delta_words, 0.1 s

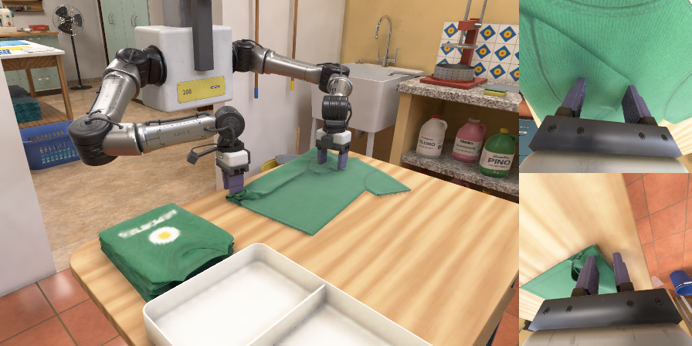R -63 452 901, 6 100 -7, -47 9 88, 26. L 236 463 1099, 4 100 -4, 75 -5 -65, 60. Base. Camera 482, 1 42 91, 100 -1 0

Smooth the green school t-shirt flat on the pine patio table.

R right 5 up 1 near 5 tipnear 1 ccw 1 tipright 1 close 19 L right 0 tipaway 0
